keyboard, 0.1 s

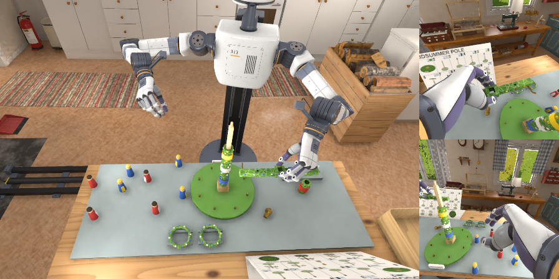R -152 577 691, 54 75 -39, -19 -35 -92, 36, tips 15 21 125, 23 72 126, 6 73 126, -10 40 66, -21 39 60. L 248 595 444, -57 82 -4, -7 1 100, 23, tips 15 -27 125, 24 -65 126, 6 -65 125, -10 -43 56, -22 -42 51. Base. Camera 891, 3 72 69, 100 -4 0

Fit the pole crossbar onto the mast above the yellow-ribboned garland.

R> x1 L> a19 r19 w9 x15
